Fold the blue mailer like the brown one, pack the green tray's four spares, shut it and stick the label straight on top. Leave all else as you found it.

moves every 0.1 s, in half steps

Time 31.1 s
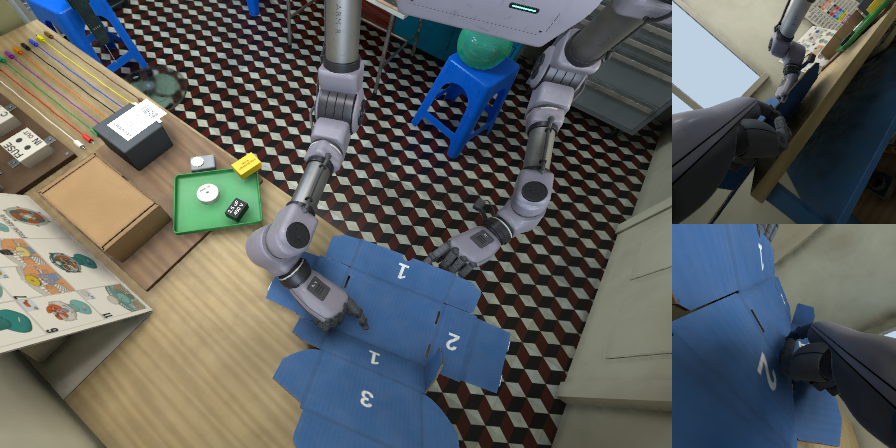C564 R505679275512590458589471464000t532581591i527616619m505540564r489538558l473536555e507627375 L564674302457580458577556529000t533422594i526392622m505460564r489463559l473464555e626617398

Rt501495506i499488505 L478472447511518487500i501494497
Rt501494506i499487505 L481478451513520481500
Rt501494506i499486505 L485482455512522477500
L487484457512522473500i501493498
Ri499486505 L487486459512522471500
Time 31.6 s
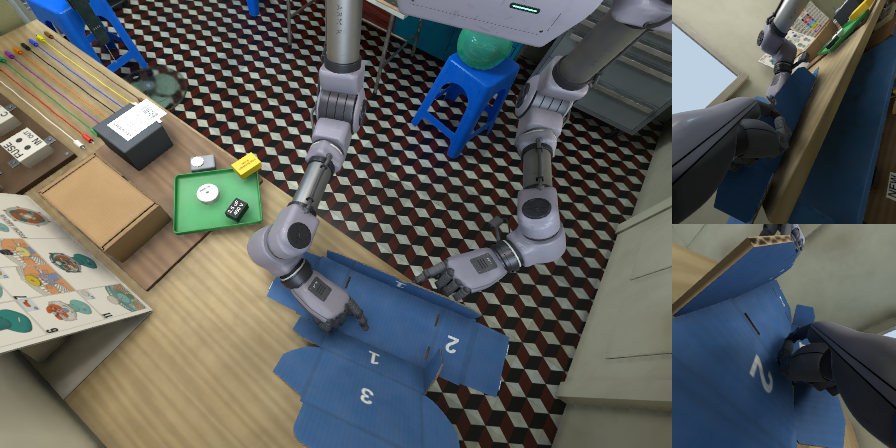C564 R506679275512590457588471463000t533578594i527613620m505540564r489538558l473536555e507627375 L561670291465590474590540517000t533422594i526394622m505460564r489463559l473464555e618625383

Ri499486505 L487488461512520473500i501491497
Rt500497503i499486504 L489492463512522473500i501492497
Rt500499501i498485504 L492494465512522471500
R497514510i499486504 L490498467510520471500
Ri498485504 L488504469508516473500i500498499
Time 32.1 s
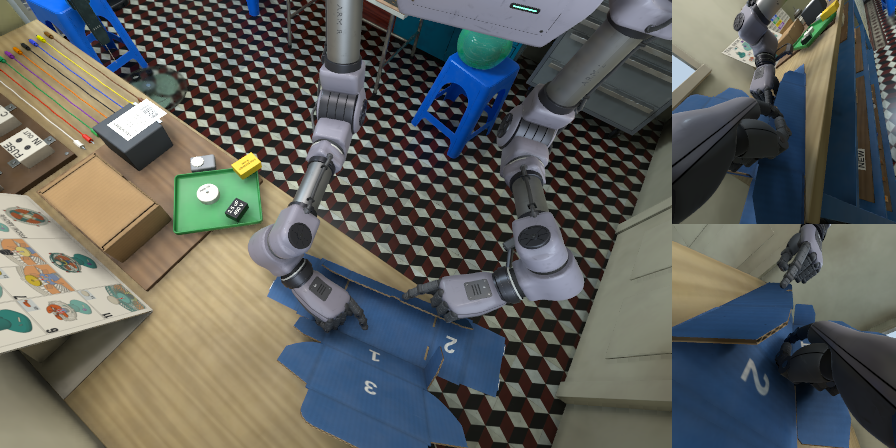C564 R506679276512590458589471464000t533576597i527612621m505540564r489538558l473536555e507627375 L559668282484598487599517500000t533422594i527385620m505460564r489463559l473464555e604629364

Rt499501500 L488510471506514476500
Rt499501499 L488512475504512478500i500501500
Ri498484505 L491510485503506484500i500502501
Rt500502498 L494510494499498492500i500503501
L503500514498490504500i499505503
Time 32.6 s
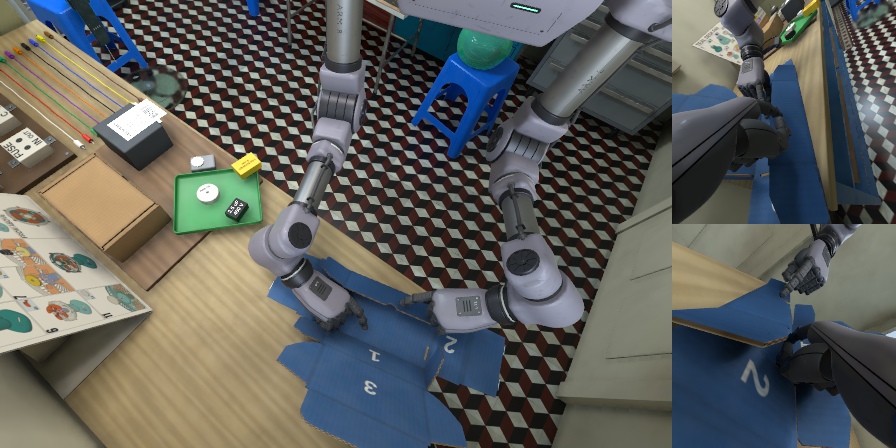C564 R506679276512590457588471464000t532577596i527611621m505540564r489538558l473536555e507627375 L558669278495600492599504489000t533422594i527383618m505460564r489463559l473464555e597628354

L514490533497484512500i500504502
Ri498483505 L525488546495478516500i500504502
L532492550493474517500i499506502
L536498554493474515500i499506502
L538502555491474513500
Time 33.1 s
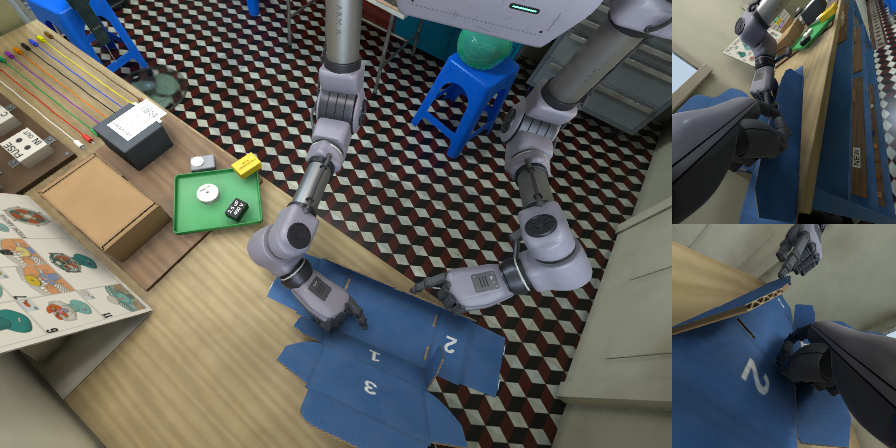C564 R506679276512590458589471464000t533578595i527612621m505540564r489538558l473536555e507627375 L564666287482597485598519505000t533422594i526390621m505460564r489463559l473464555e610628371

Ri498482504 L542506561488474507500i500503501
L544510559488476501500i500499500
L529508540492486499500
hold
Ri498482505 L498500502
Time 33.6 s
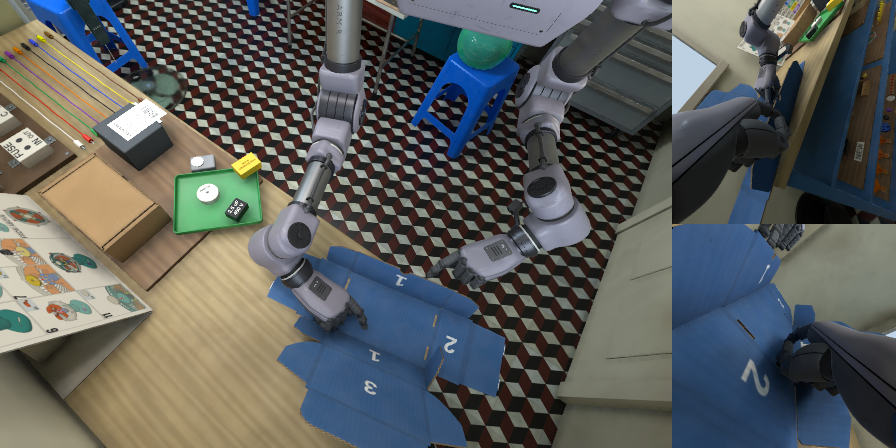C564 R506679276512590457588471464000t533578595i527611621m505540564r489538558l473536555e507627375 L572667298483595475596522519000t533422594i526390622m505460564r489463559l473464555e619622390

hold
hold
hold
L498502504
L498504506
Ri498481505
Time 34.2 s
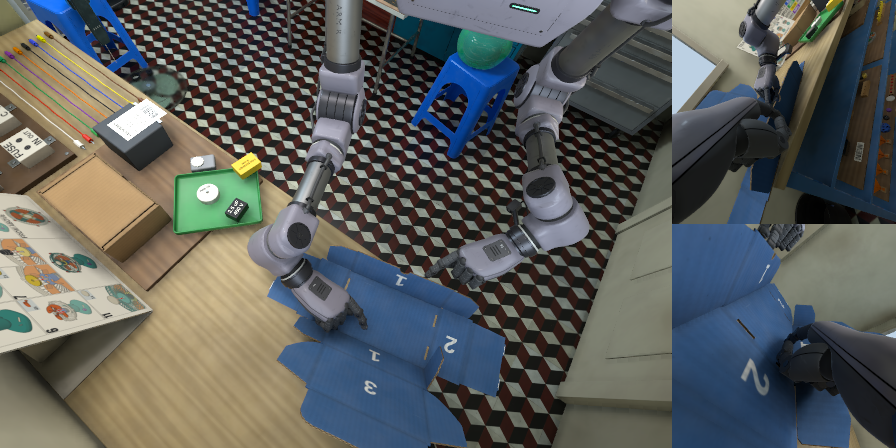C564 R506679276512590457589471464000t533578595i527611621m505540564r489538558l473536555e507627375 L572668298483595475596522519000t533422594i526390622m505460564r489463559l473464555e618622390

hold
hold
L478508496497502514500
L455514487496504528500
L444512478496508528500
L446502470497510518500
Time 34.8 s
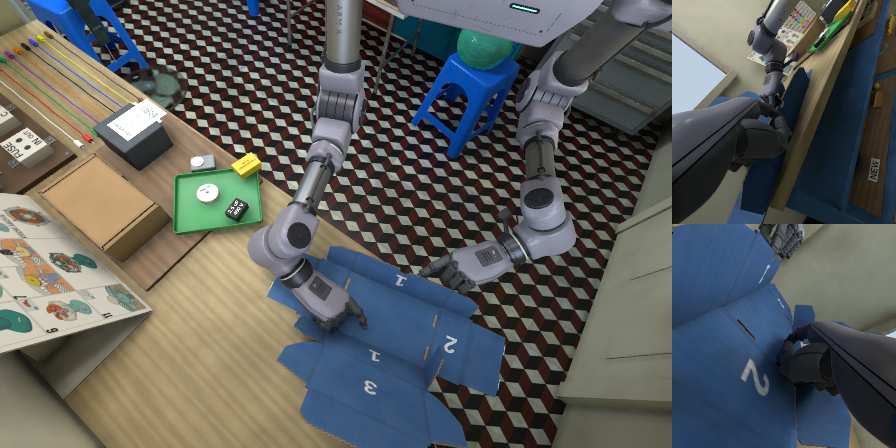C564 R506679276512590457589471464000t533578595i526610621m505540564r489538558l473536555e507627375 L564670295469591474592536515000t533422594i526391622m505460564r489463559l473464555e619624387

Ri498481505 L451496461500514504500
L461494457505518492500i500498499
R497516508505498508500 L471494454509520481500
L477494456510522475500
L481496461510524473500i500497499
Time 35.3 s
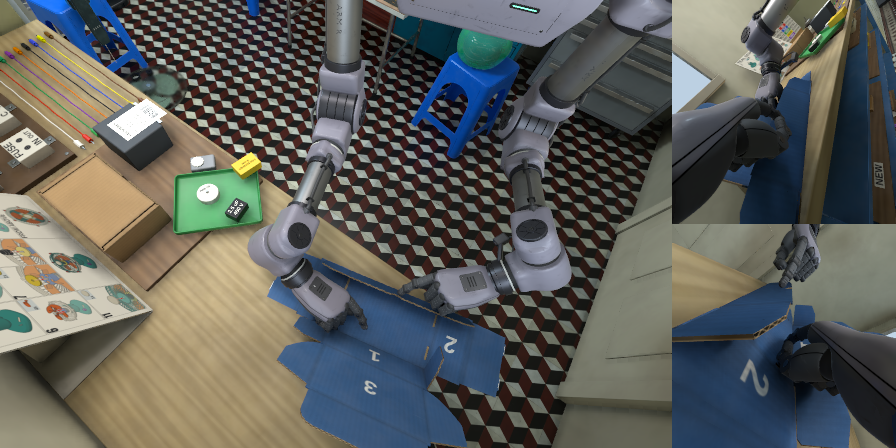C564 R506679276512590458589471464000t533578595i526610621m505540564r489538558l473536555e507627375 L555668284473595483596528501000t533422594i526391622m505460564r489463559l473464555e606628369

L486498465510522473500
L488504469508520475500i500498499
Ri498481504 L486508473504516476500
L488516475502512476500
L488520479500508478500
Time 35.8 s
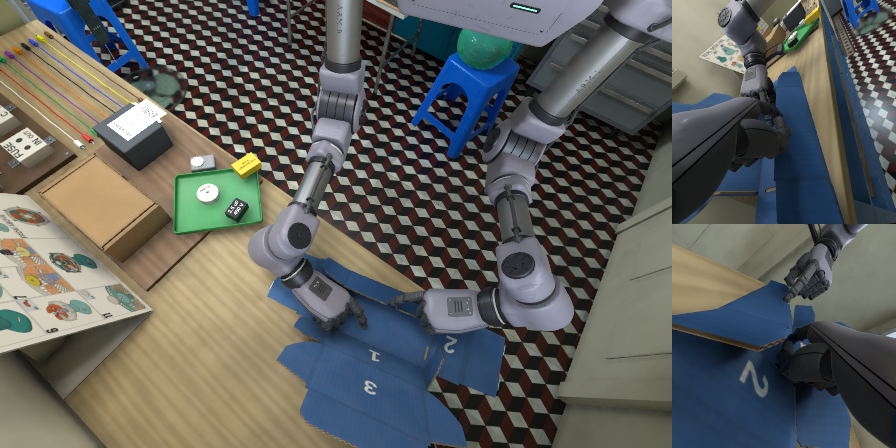C564 R507679276513590458589471464000t533578595i526609622m505540564r489538558l473536555e507627375 L552668277489599492598509484000t533422594i527384619m505460564r489463559l473464555e594627352

L491522487501504482500i500503501
R493518511 L496518496499498490500
L511504511498490500500i499506503
Ri498483504 L528490526497484508500i499507503
L545490539495478512500i499508504
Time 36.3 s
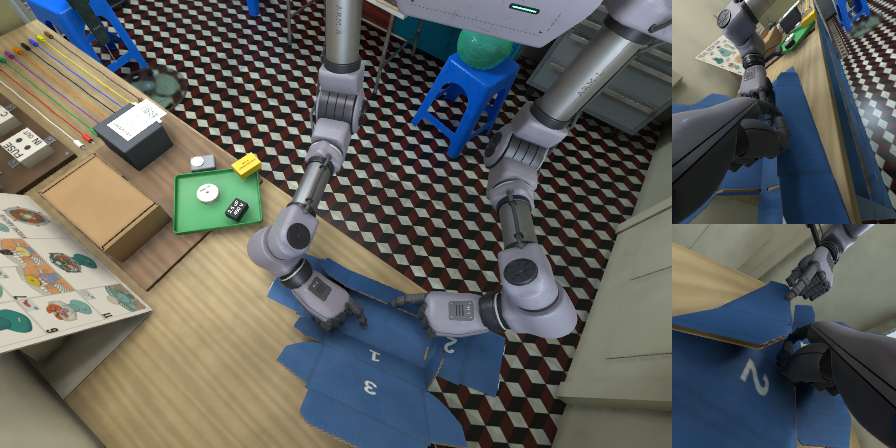C564 R506679276513590458589471464000t533578595i527611621m505540564r489538558l473536555e507627375 L553667277487599492598511483000t533422594i527382617m505460564r489463559l473464555e597628352

Ri498482505 L557496544495474514500i499509504
L561502548493472515500i499508503
L561504548491474513500i499509504
L564508552488474507500i499507503
Ri498481505 L562510552488476503500
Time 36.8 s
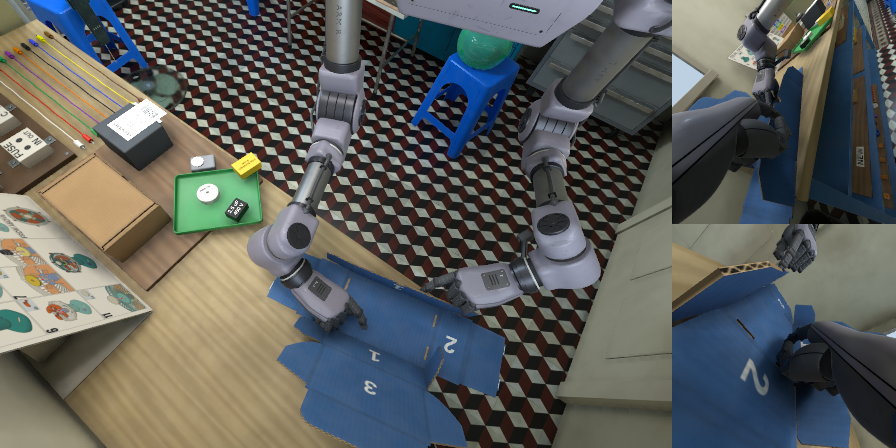C564 R506679276513590458589471464000t533578595i526610621m505540564r489538558l473536555e507627375 L569667287479596481597522504000t533422594i526395623m505460564r489463559l473464555e621627373

L541508537i500497499
Li501494498
hold
hold
hold
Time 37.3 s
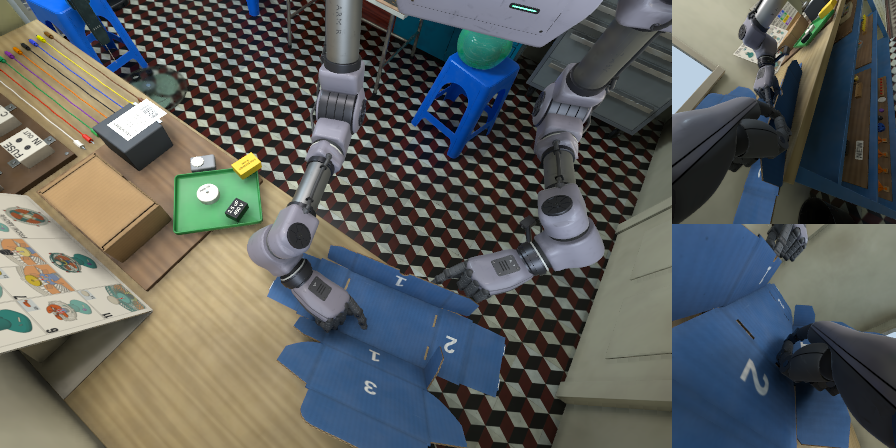C564 R506679276513590458589471464000t533578595i526610621m505540564r489538558l473536555e507627375 L574668291480595477597523509000t533422594i526390622m505460564r489463559l473464555e627624380

L532516496510500501500
L563530490520500503500
L585536484524500502500
Ri498482504 L579534482524500502500
L556520472518500501500
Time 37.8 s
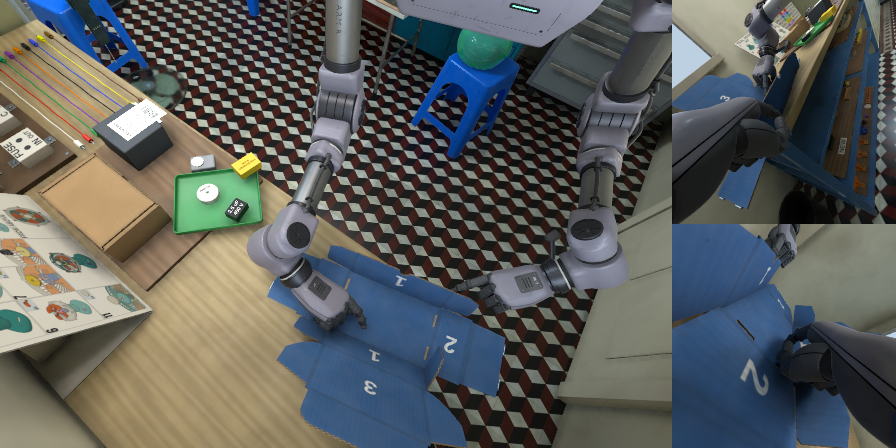C564 R506679276513590458589470464000t533578595i526609622m505540564r489538558l473536555e507627375 L588675289478597492597523512000t533422594i526390622m505460564r489463559l473464555e648619368

L533502458510502501500
Ri498484504 L510492447508504501500
L494488442508506501500
L474488446512510499500
L460488449516514499500i500499499
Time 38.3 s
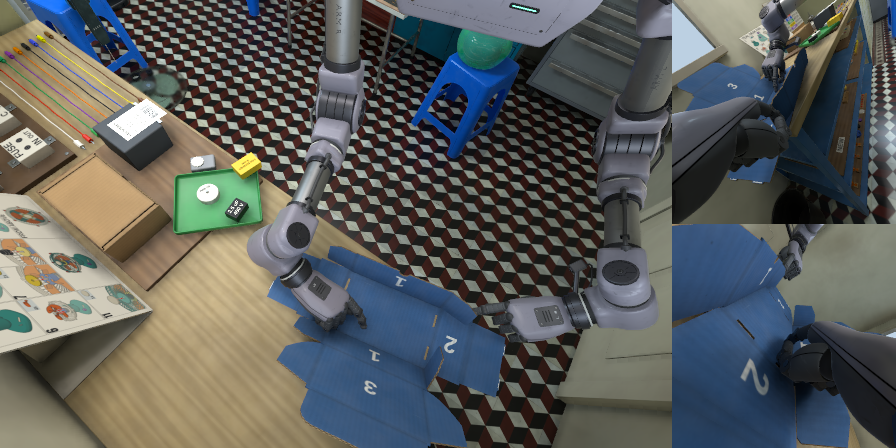C564 R506679276513590458589471464000t533578595i526609622m505540564r489538558l473536555e507627375 L590673276477597503597522510000t533422594i526391622m505460564r489463559l473464555e646620351

L449490459522518498500
Ri498484504 L444492470526518496500
L441496484528520494500
L440500496528520492500
L445504510528520492500
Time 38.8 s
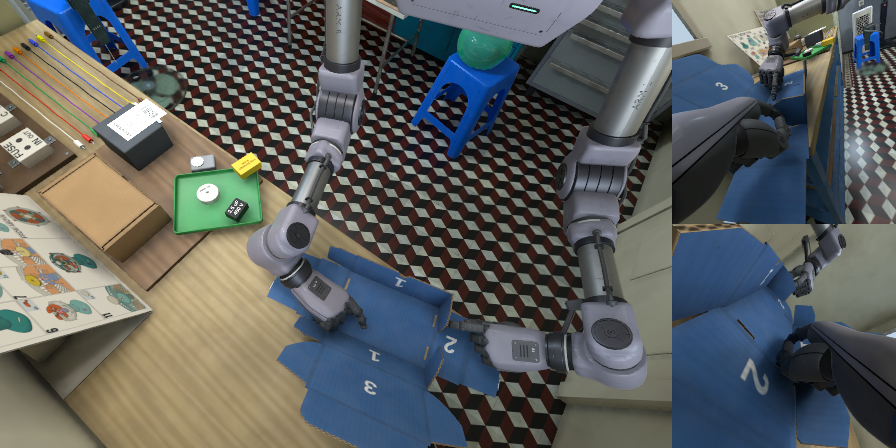C564 R506679276513590458589471464000t533578595i526610621m505540564r489538558l473536555e507627375 L577672270483595527598518497000t533422594i526391621m505460564r489463559l473464555e623623331

L451508519530518492500
L462512529530516492500i500498499
Ri498484504 L470514534528514492500i500498499
L480514535526512494500
Ri498485504 L488514531522510496500i500499500
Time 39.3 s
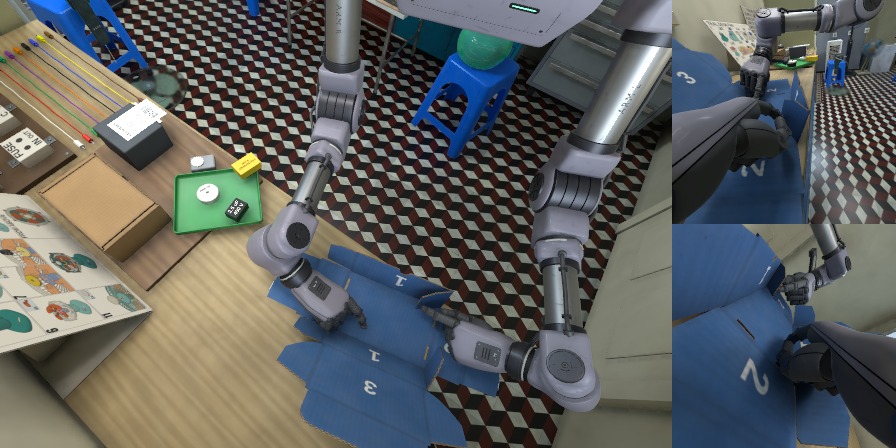C564 R506679276513590458589471464000t533578595i526610621m505540564r489538558l473536555e507627375 L568674277494585552598514488000t533422594i527389621m505460564r489463559l473464555e607621323

L495510520514506499500
L498502506502502500500
L507490487488496501500
L516480473476488502500
L528478470472484506500i500501501
